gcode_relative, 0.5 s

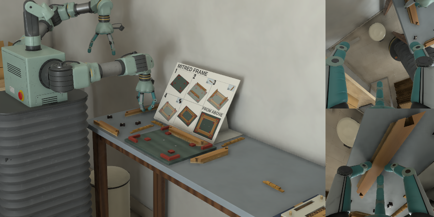R 600 -3 22, 0 0 -100, 0 -100 0, 31, tips 0 -29 147, 17 12 146, -17 12 146. L 521 244 291, 0 0 -100, 0 -100 0, 142, tips 0 82 147, 71 -41 147, -71 -41 147. Base. Camera -767 -1906 816, 58 75 -32, 79 -61 1

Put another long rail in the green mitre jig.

T1 G91 G1 X-49.1 Y-17.2 Z47.2 A0.5 B0.3 C-2.8 S15.9
T1 M100 (index) 1.3 -1.3 -0.3
T1 M100 (middle) -0.5 -1.3 -0.4
T2 G91 G1 X0.2 Y0.4 Z-0.1
